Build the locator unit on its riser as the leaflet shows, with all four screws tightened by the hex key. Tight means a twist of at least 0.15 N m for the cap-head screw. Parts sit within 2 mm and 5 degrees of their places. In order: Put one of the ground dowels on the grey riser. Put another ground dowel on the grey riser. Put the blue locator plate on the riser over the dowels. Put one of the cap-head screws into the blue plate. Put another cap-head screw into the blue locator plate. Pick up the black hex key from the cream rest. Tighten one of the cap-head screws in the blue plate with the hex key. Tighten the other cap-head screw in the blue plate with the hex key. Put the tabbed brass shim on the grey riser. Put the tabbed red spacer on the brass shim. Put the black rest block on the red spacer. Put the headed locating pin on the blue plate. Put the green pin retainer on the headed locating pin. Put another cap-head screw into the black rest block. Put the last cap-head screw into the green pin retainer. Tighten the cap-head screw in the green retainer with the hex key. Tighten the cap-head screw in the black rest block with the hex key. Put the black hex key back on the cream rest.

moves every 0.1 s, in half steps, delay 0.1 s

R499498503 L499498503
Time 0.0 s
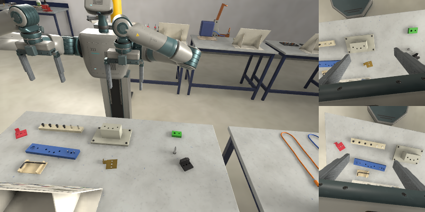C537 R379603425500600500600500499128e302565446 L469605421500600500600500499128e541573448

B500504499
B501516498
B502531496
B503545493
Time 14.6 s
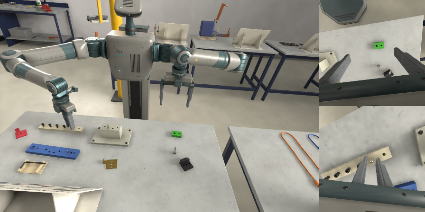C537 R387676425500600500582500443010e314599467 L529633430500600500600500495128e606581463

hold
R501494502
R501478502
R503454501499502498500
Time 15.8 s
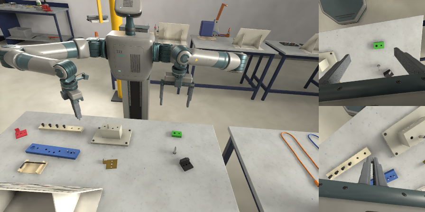C537 R407652420500600500569500428007e326587454 L529633430500600500600500495128e606581463

R627468475500532500500
R627468475499532498500
R629472474499532498500
R625478476499530498500
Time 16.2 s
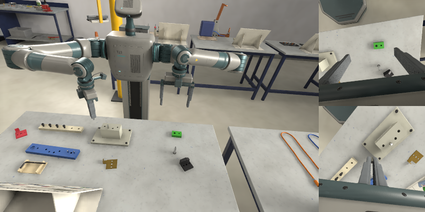C537 R428647416499600501554501416007e344582441 L529633430500600500600500495128e606582463

R615498478497524499500
R597516482497518499500
R565534489497512499500e562514473
R534538494499508498500
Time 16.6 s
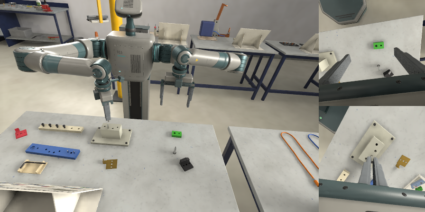C537 R447647412499600500542501409007e363580432 L530633430500600500600500495128e606582463

R511528500
R501514502499502498500
R499504503
hold
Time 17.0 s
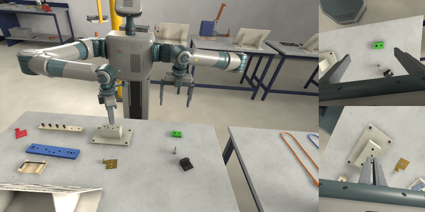C537 R450652412500600500540500408007e367582430 L529633430500600500600500495128e606581463

hold
hold
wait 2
R495498504
hold
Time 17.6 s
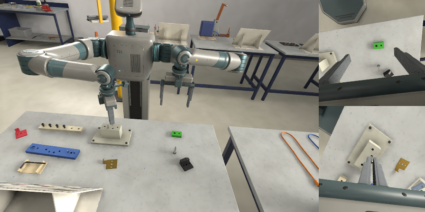C537 R450652412500600500539500408007e367582430 L529633430500600500600500495128e606581463

hold
hold
hold
R498510501
R498524501
